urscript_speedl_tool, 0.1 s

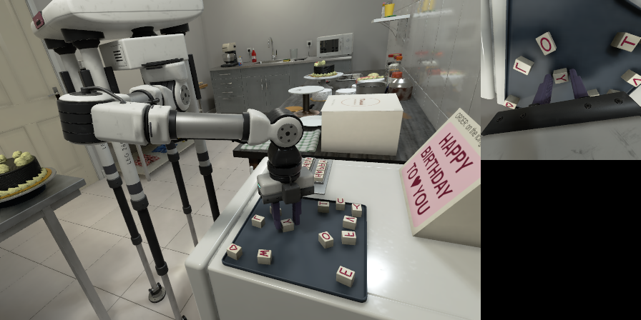R 61 383 465, -1 100 0, 98 1 18, 34. Base. Camera 409, -5 42 91, 99 12 0

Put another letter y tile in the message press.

speedl(in_tool([0.000, 0.000, 0.000, 0.00, 0.00, 0.00]), a=5)
rq_move(208)
set_base([0.000, 0.000, 0.00])
